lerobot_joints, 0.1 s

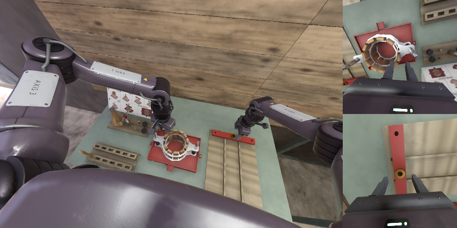R joints 75 29 -115 50 -57 9 27, 576 -294 85, 0 1 -100, -100 0 0, 66. L joints 97 35 -118 112 -66 -4 148, 412 135 218, 1 1 -100, 28 96 1, 30. Torso joints 861. Base. Camera 128 18 796, 56 15 -82, 26 -97 0
{"right_j1.pos": 75.4, "right_j2.pos": 28.6, "right_j3.pos": -114.6, "right_j4.pos": 49.8, "right_j5.pos": -56.9, "right_j6.pos": 9.4, "right_j7.pos": 26.7, "right_grip.pos": 60, "left_j1.pos": 97.4, "left_j2.pos": 35.1, "left_j3.pos": -117.7, "left_j4.pos": 111.9, "left_j5.pos": -66.0, "left_j6.pos": -4.0, "left_j7.pos": 148.3, "left_grip.pos": 27, "t1.pos": 860.6, "forward.pos": 0.0, "left.pos": 0.0, "turn_left.pos": 0.0}

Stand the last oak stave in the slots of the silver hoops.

{"right_j1.pos": 75.5, "right_j2.pos": 28.7, "right_j3.pos": -114.5, "right_j4.pos": 50.0, "right_j5.pos": -57.0, "right_j6.pos": 9.3, "right_j7.pos": 26.8, "right_grip.pos": 60, "left_j1.pos": 102.4, "left_j2.pos": 42.3, "left_j3.pos": -116.8, "left_j4.pos": 118.5, "left_j5.pos": -69.6, "left_j6.pos": -1.3, "left_j7.pos": 142.9, "left_grip.pos": 27, "t1.pos": 860.1, "forward.pos": 0.0, "left.pos": 0.0, "turn_left.pos": 0.0}
